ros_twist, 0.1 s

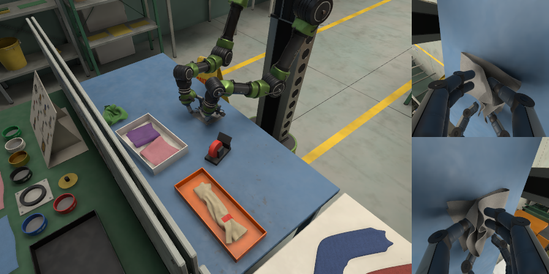R 534 -18 40, -52 15 -84, -85 -15 50, 13, tips 0 -16 145, 12 15 147, -12 14 146. L 507 65 40, -44 -33 -84, 85 15 -50, 20, tips 0 19 146, 12 -18 147, -12 -18 147. Base. Camera 1140 888 944, -40 -57 -72, -80 60 -3

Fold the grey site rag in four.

right_twist: {linear: {x: 0.023, y: -0.003, z: 0.006}, angular: {x: 0.00, y: 0.00, z: 0.00}}
right_gripper: {position: 0.026}
right_thumb: {thumb_x: 0.000, thumb_y: -0.018, thumb_z: 0.000}
right_index: {index_x: 0.000, index_y: 0.025, index_z: 0.001}
right_middle: {middle_x: 0.000, middle_y: 0.021, middle_z: 0.000}
left_twist: {linear: {x: 0.016, y: 0.003, z: 0.006}, angular: {x: 0.00, y: 0.00, z: 0.00}}
left_gripper: {position: 0.028}
left_thumb: {thumb_x: 0.000, thumb_y: 0.016, thumb_z: 0.003}
left_index: {index_x: 0.000, index_y: -0.019, index_z: 0.001}
left_middle: {middle_x: 0.000, middle_y: -0.020, middle_z: 0.001}
cmd_vel: {linear: {x: 0.000, y: 0.000}, angular: {z: 0.00}}
